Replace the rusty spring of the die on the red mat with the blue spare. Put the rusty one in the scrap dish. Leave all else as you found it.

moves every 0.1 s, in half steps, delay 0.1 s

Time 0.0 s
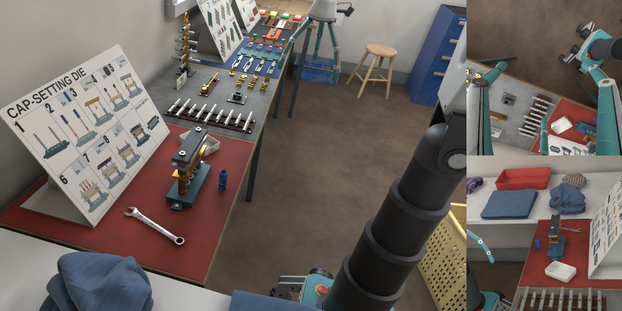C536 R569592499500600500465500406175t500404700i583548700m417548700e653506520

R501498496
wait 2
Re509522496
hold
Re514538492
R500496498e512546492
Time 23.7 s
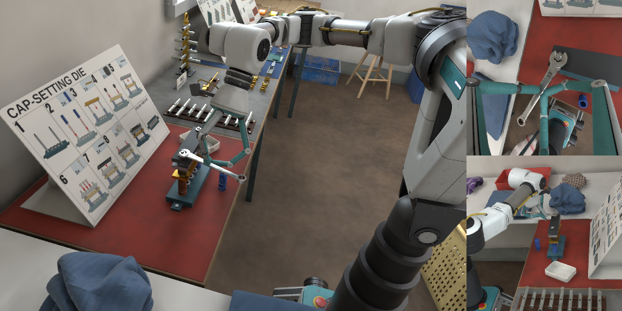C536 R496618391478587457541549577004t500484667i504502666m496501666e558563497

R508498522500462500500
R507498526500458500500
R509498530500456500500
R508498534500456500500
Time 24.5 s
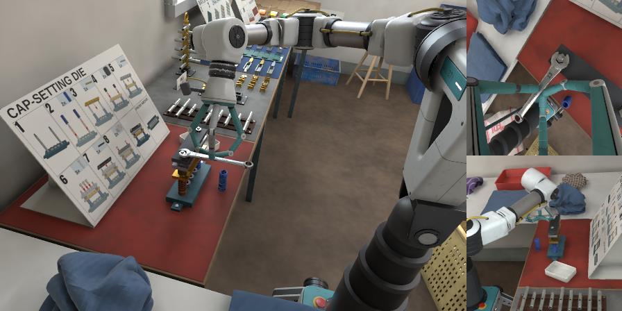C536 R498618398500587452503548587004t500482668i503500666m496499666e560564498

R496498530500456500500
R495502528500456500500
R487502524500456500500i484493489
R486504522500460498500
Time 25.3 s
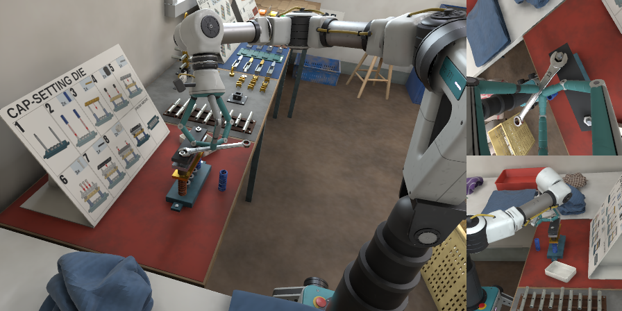C536 R498618405514588454473548584004t500482668i503500666m495499666e555563495

R501504494
hold
hold
R510504502
R519504508
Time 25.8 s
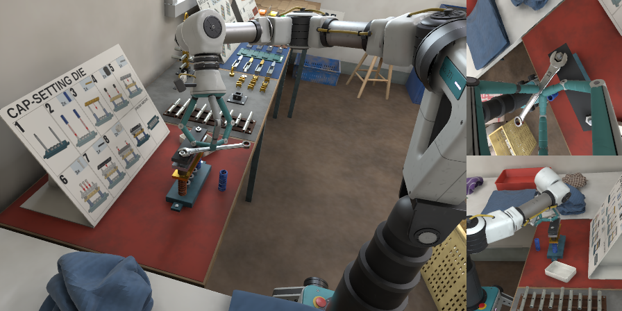C536 R498618404513588454475548584004t500483668i503500666m496499666e555563495

R528496511
R534486516501504496500
R530466516500512498500
R524450515502524500500
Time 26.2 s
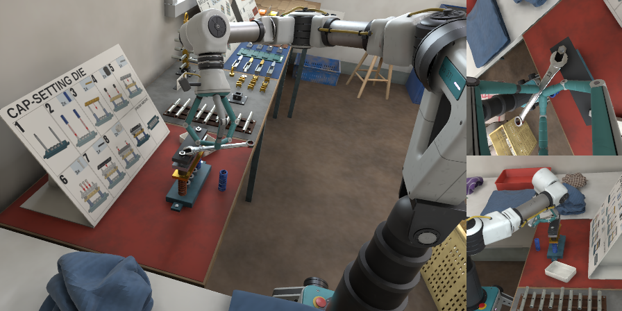C536 R502617407514588454476548585004t500483668i504500666m496500666e559563498

R527456521503554505500
R531476530505582507500
R537498540498602510500
R538510538492602511500
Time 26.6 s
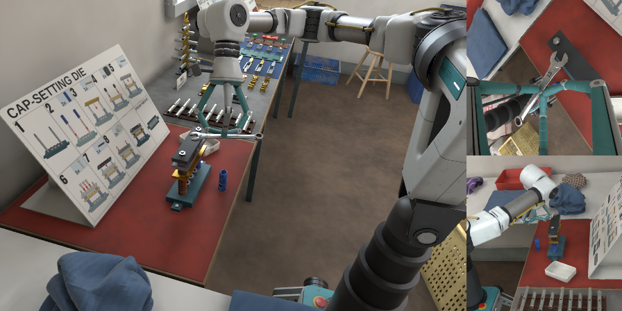C536 R505611411496589455503546589004t500483668i504500666m496500666e573559507

R529520528488578508500e610492543
R518528514491548504500e570496525
R507526503494524501500
R502520500
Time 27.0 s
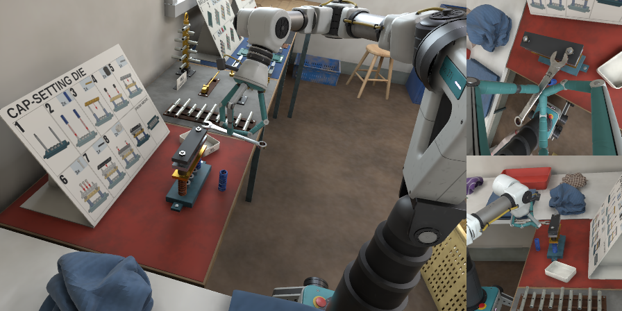C536 R508615416472586457538551577004t500483668i504501666m496500666e587558513

R502510498500504500500
hold
hold
hold
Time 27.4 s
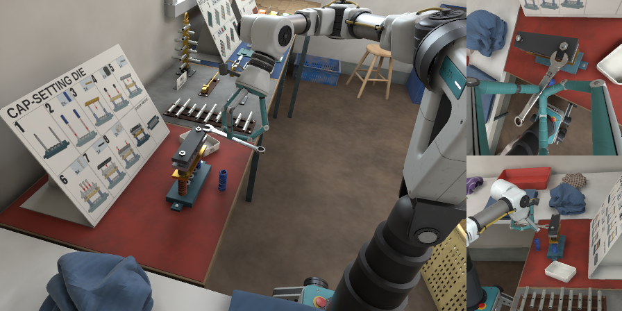C536 R508617416471586457539551576004t500483668i504501666m496500666e588558513

hold
R496502499498500500500
R488506500496500497500
R484506501
R482504501
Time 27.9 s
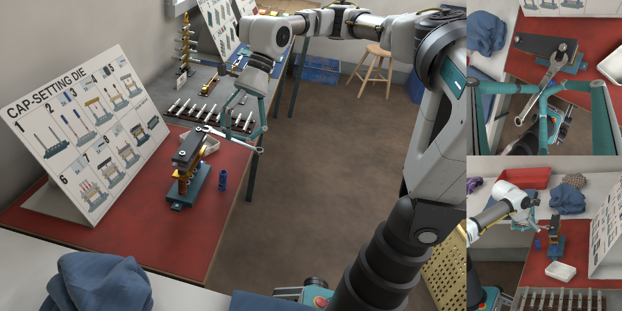C536 R506618416472585456540552575004t500483668i504501666m496500666e587559512

R484502501
R486500501
R489500502
hold
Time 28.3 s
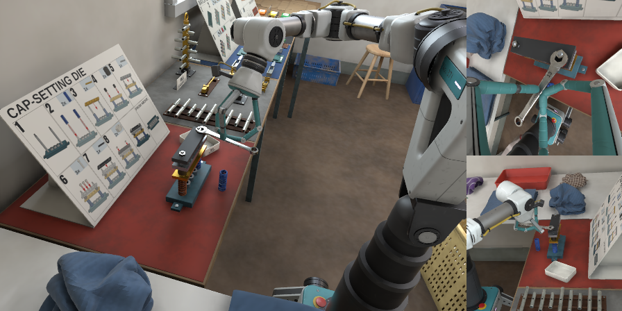C536 R503619417472585456540552575004t500483668i504501666m496500666e585559512

R498498498
R498498498
hold
R500498498
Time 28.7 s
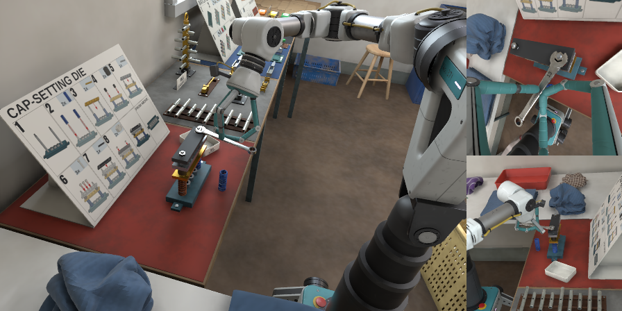C536 R503619417472585456540552575004t500483668i504501666m496500666e585560512

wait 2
R505498505500486500500
R506498513500472500500
R506498522500462500500
R505498525500458500500
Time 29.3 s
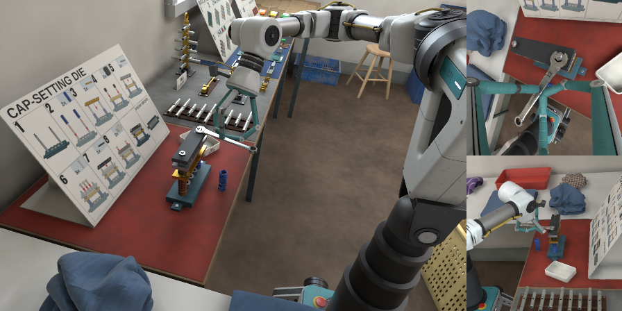C536 R503619418477585453533552579004t500483668i503500666m495500666e585560512

R507498530500456500500
R505496536500456502500t500519488
R503494529498456502500
R498498524500456500500
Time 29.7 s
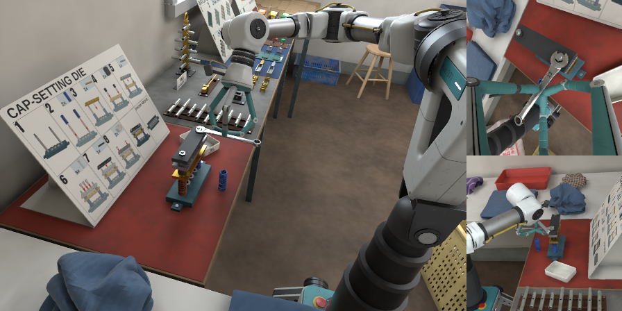C536 R505619422488585449512553584004t500483668i504500666m496500666e584561511

R497498528500458500500
R496498530500458500500
R495498528500458502500
R492498523502456500500
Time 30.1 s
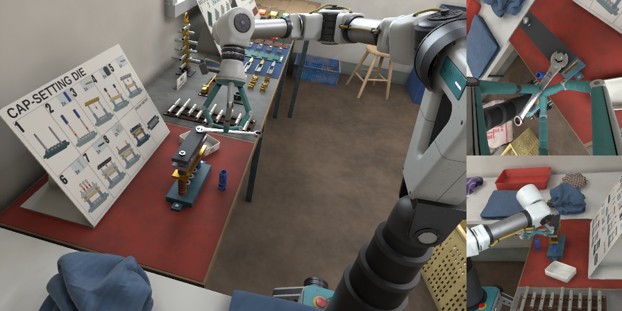C536 R505619427502585447492553585004t500483668i504501666m496500666e580563509

R490496521502456500500e459498482
R490496519502460500500e459496482
R494496509500478500500e479494492
R500496500500496500500e496498499
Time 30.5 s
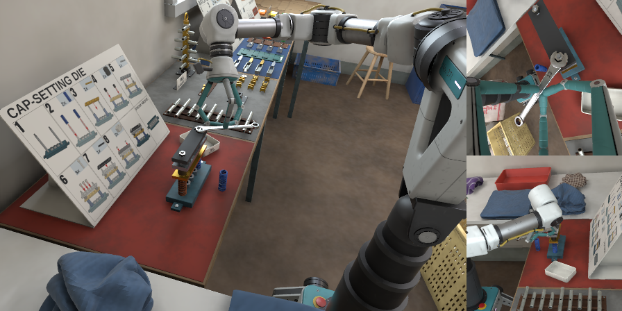C536 R504619431514585450471552580004t500483668i504501666m496500666e574562507

R503496494500506500500
R505498495502508500500
R503498494
R503498496500504500500
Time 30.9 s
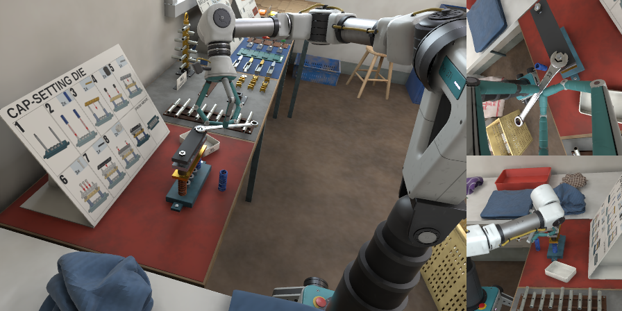C536 R504619431513585449472552581004t500483668i504501666m496500666e574562507

hold
hold
R510498502
R517496507
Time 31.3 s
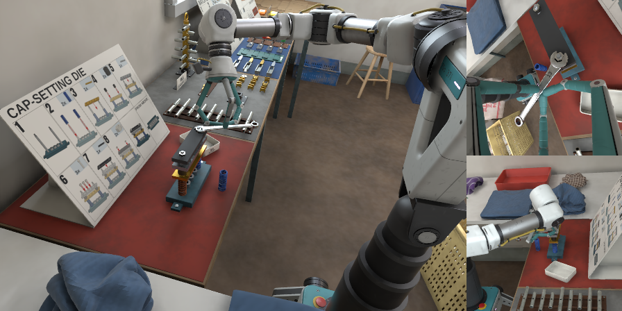C536 R504619431513585449473552581004t500483668i504501666m496500666e575562507

R526492513
R526484513
R518468501502504498500
R501456484507508497500
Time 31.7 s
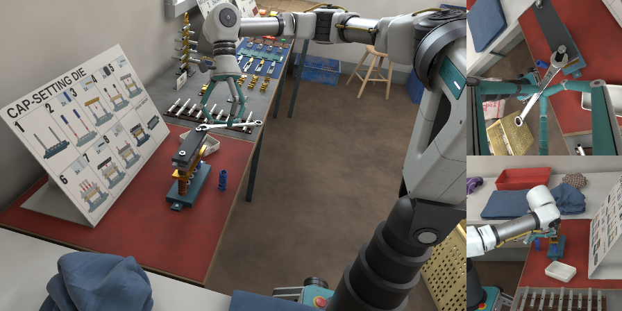C536 R508618433513585449473552581004t500483668i504501666m496500666e579561509

R472460446513520494500
R442472410522534494500
R421486379526544491500
R409492365528552493500
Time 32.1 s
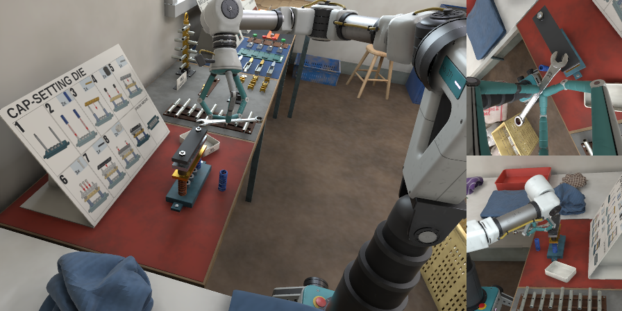C536 R503612424509589455486546588004t500483668i504501666m496500666e567558504

R409494359528554493500e365468405
R409496359529556497500
R410502363527556499500
R415516368524554501500
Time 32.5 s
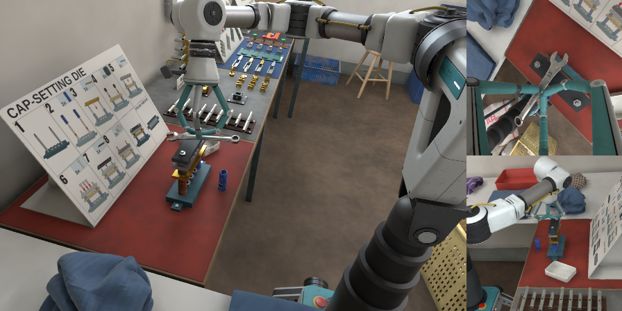C536 R486612402502595468516531594004t500483668i504501666m496500666e544553486

R426550384520548502500
R437584403516542503500
R448616419513536505500
R456632433511530506500
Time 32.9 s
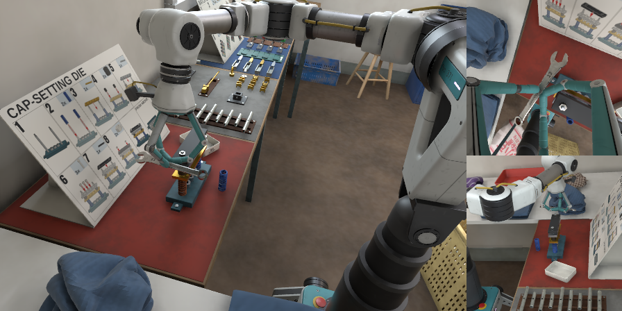C536 R473622384495598480541520589004t500483668i504501666m496500666e530554467

R468632451507522505500
R483624470
R494596489502506502500
R501566496
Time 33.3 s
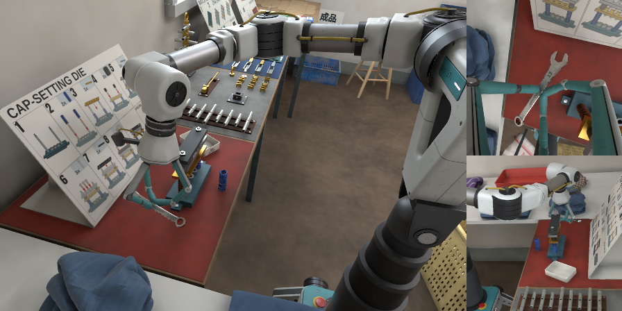C536 R467643377491598485551517584004t500483668i504501666m496500666e527563458

R502542498
R504528499
R502516498
hold
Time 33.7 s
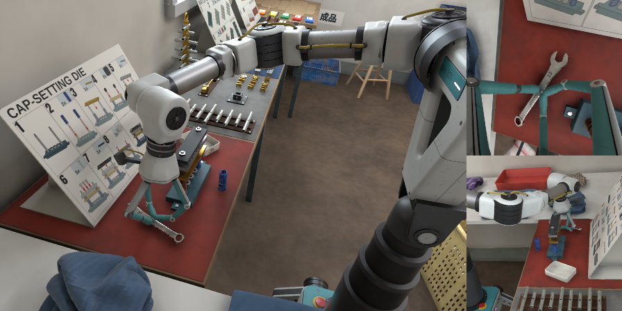C536 R467651377491599486551517584004t500483668i504501666m496500666e528566457

hold
hold
Rt500517489i484492489
Rt500512492i491496493m510496493
Rt500501497i506505499m495505499
